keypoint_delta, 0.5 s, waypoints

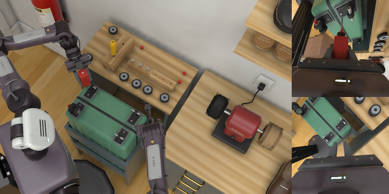R 38 1474 518, -20 91 38, 94 7 33, 20. L -245 1498 758, 31 75 -58, 88 0 47, 42. Base. Camera 2448, 3 91 41, 100 -3 0

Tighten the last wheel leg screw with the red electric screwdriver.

R499500500501500500501500500 L497507493491499495509499504 B500500499
